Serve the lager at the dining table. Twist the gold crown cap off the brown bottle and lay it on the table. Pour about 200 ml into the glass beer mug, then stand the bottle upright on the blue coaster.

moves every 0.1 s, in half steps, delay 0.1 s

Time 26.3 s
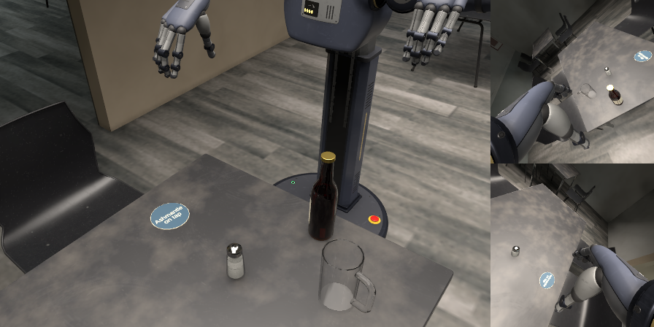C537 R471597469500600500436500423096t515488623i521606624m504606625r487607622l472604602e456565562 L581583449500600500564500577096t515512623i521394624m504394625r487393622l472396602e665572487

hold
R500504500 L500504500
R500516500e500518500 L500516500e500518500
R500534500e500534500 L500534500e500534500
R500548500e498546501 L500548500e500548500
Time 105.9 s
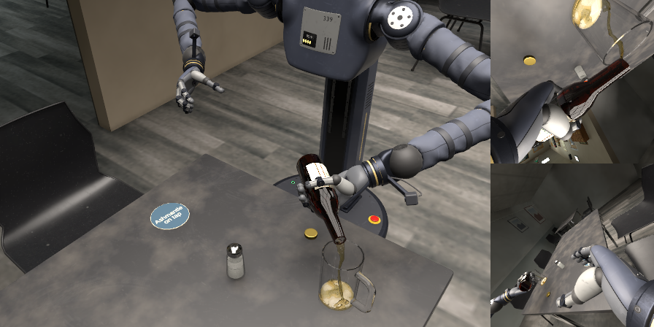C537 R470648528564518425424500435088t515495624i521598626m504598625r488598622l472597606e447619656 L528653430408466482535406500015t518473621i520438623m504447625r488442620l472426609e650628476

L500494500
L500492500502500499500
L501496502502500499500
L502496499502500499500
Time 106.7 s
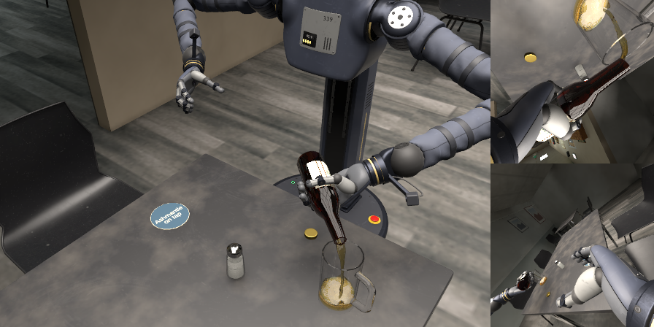C537 R470648528564518425424500435088t515495624i521598626m504598625r488598622l472597606e447619656 L528652430408466481535406497015t518473621i520438623m504447625r488442620l472426609e650627475

hold
hold
hold
hold
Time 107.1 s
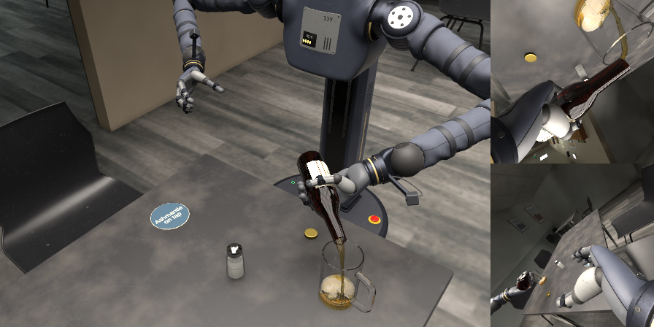C537 R470648528564518425424500435088t515495624i521598626m504598625r488598622l472597606e447619656 L528652430408467481535406497015t518473621i520438623m504447625r488442620l472426609e650627475

hold
hold
hold
hold
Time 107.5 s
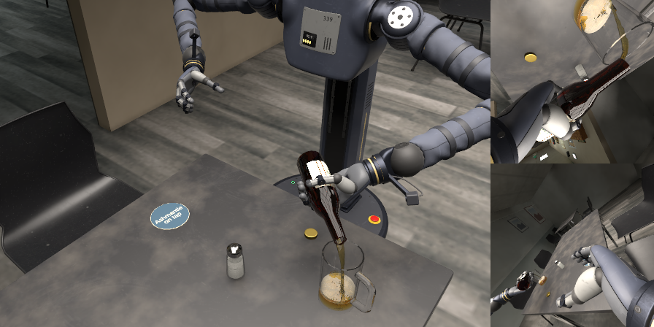C537 R470648528564518425424500435088t515495624i521598626m504598625r488598622l472597606e447619656 L528652430408467481535406497015t518473621i520438623m504447625r488442620l472426609e650627475

hold
hold
hold
hold
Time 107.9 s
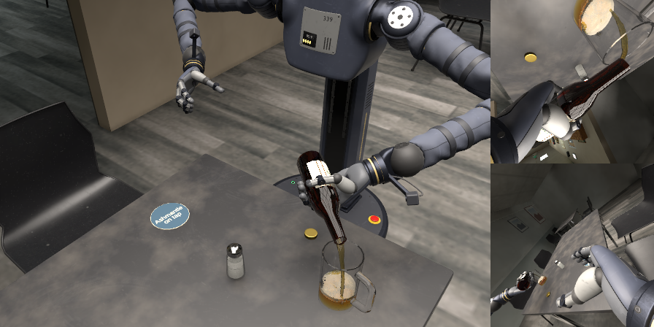C537 R470648528564518425424500435088t515495624i521598626m504598625r488598622l472597606e447619656 L528652430408467481535406497015t518473621i520438623m504447625r488442620l472426609e650627475

hold
hold
hold
hold
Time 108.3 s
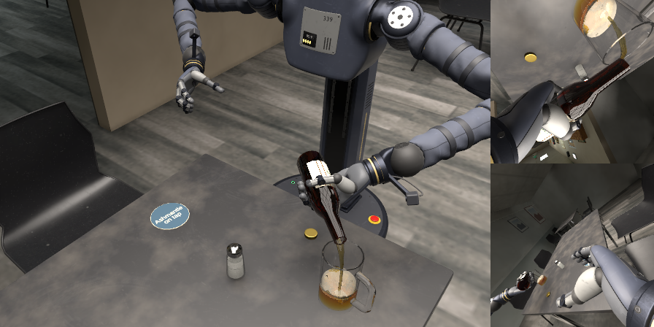C537 R470648528564518425424500435088t515495624i521598626m504598625r488598622l472597606e447619656 L528652430408467481535406497015t518473621i520438623m504447625r488442620l472426609e650627475

L499506503493500498500
L500516504484500497500
L500526504474500495500
L501530504468500495500
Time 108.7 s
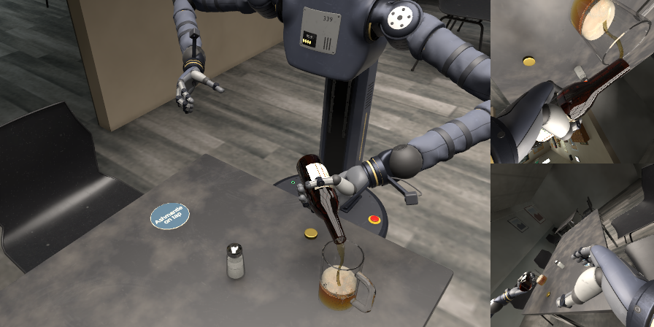C537 R470648528564518425424500435088t515495624i521598626m504598625r488598622l472597606e447619656 L528654430407466484534406504015t518473621i520438623m504447625r488442620l472426609e650628476

L501530502464500494500
L502530499464500494500
L502526495466500494500
L502524493466500494500
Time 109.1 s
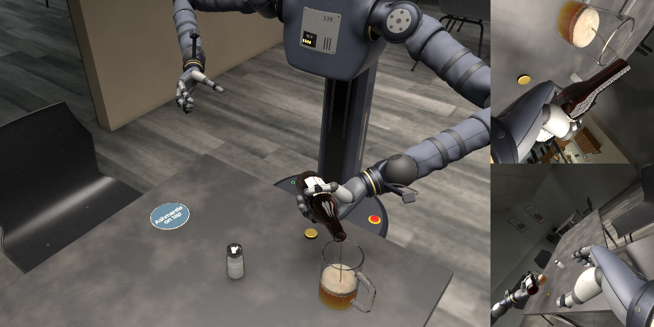C537 R470648528564518425424500435088t515495624i521598626m504598625r488598622l472597606e447619656 L528662430406467494530410531015t518473621i520438623m504447625r488442620l472426609e649636478

L500516496464500494500
L501514502464500494500
L501508504464500494500
L500506506464500494500
